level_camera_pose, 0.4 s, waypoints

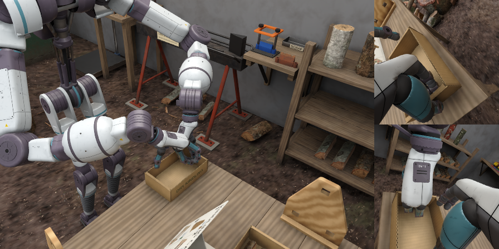R -24 864 880, 7 100 4, 96 -8 27, 119, tips 21 -20 149, 30 125 154, 6 127 154. L 36 935 978, 44 90 2, 62 -32 72, 5, tips 22 -47 152, 29 -73 154, 6 -72 153. Base. Camera 1772, 1 62 79, 100 -1 0
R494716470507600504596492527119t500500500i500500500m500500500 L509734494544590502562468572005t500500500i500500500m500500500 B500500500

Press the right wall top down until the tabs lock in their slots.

R499715472503600508583493556115t500509504i500495501m500496500 L509734495544590503562467572000t503475490i500515495m500506498
